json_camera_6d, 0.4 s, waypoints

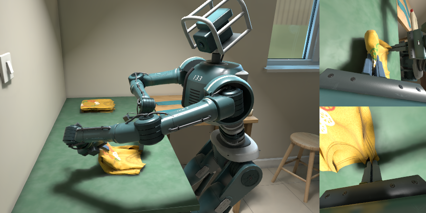R -86 188 1239, -15 94 30, -18 -33 93, 3. L -232 182 1132, 38 37 85, 85 -50 -16, 7. Base. Camera 616, 3 -94 -33
{"right": {"position": [-0.086, 0.188, 1.239], "rotation": [-0.972, -0.081, -0.220, -0.182, -0.329, 0.927], "gripper": 0.003}, "left": {"position": [-0.232, 0.182, 1.132], "rotation": [-0.359, -0.784, 0.506, 0.852, -0.497, -0.165], "gripper": 0.007}, "base": [0.000, 0.000, 0.000]}

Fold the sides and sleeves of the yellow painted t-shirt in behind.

{"right": {"position": [-0.092, 0.182, 1.254], "rotation": [-0.980, -0.019, -0.199, -0.182, -0.332, 0.926], "gripper": 0.003}, "left": {"position": [-0.232, 0.182, 1.132], "rotation": [-0.360, -0.783, 0.507, 0.851, -0.498, -0.165], "gripper": 0.005}, "base": [0.000, 0.000, 0.000]}
